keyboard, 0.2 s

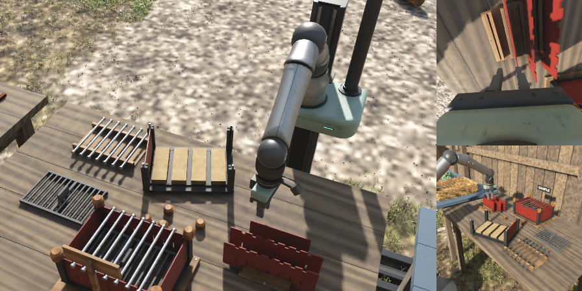R 163 1035 847, 0 100 0, -50 0 -87, 28. Base. Camera 1189, 2 68 73, 100 -3 0

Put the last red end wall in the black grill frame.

> d29 f3 s22 q5
